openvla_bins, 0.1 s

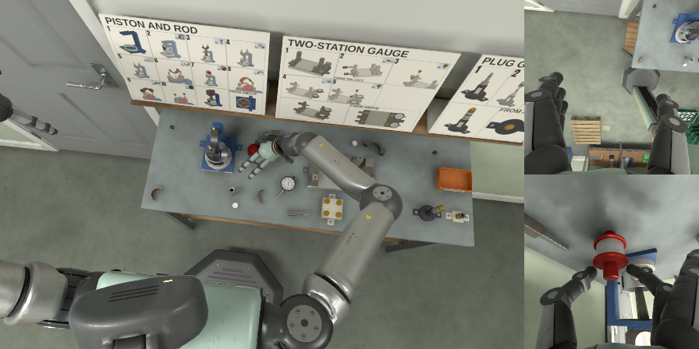R -25 -93 1306, -54 0 84, -38 89 -24, 42, tips 0 -31 145, 23 101 131, 0 29 146, -23 98 133. L -582 -115 860, 0 27 96, 99 11 -3, 126, tips 0 76 145, 23 -74 147, 0 -74 147, -23 -74 147. Base. Camera 1307, 0 -27 -96

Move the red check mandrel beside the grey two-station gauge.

128 128 128 128 128 128 82 128 129 128 128 128 128 128 127 128 128 128 128 128 128 128 128 128 128 255 128 128 128 128 128 128 128 128 128 128 128 128 128 128 128
